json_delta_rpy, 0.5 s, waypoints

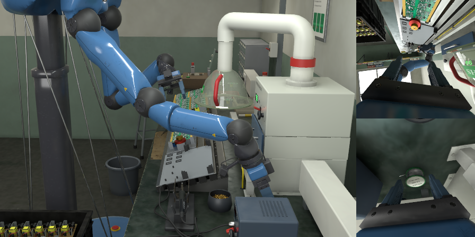R 677 -538 42, 42 2 -91, -5 100 0, 68. L 379 -74 232, 20 -85 -48, 96 6 28, 68. Base. Camera 452 -1659 608, -3 96 -28, 100 4 0

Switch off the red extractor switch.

{"right": {"position": {"x": -74.5, "y": 29.7, "z": 147.9}, "rotation": {"roll": 1.4, "pitch": -19.2, "yaw": -5.8}}, "left": {"position": {"x": -0.3, "y": 0.1, "z": 0.2}}, "base": {"forward": 0.2, "left": -0.1, "turn_left": 0.0}}
